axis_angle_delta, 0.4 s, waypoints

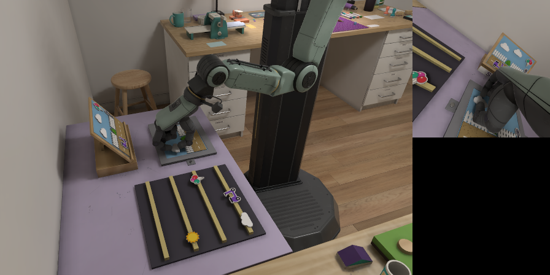R 215 -551 10, 0 0 -100, -4 -100 0, 6, tips 22 37 129, 24 72 131, 8 53 78, -13 50 70. Base. Camera 940 -638 577, -78 20 -59, 25 97 -1

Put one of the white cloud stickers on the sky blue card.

position: -0.2 0.0 -0.4; rotation: 0.09 -0.15 -0.98 0.5; gripper: 0.0; thumb: 0.1 0.4 -0.1; index: 0.1 -0.4 -0.2; middle: 0.0 0.0 0.0; ring: 0.0 0.0 0.0
base: 0.0 0.0 0.0
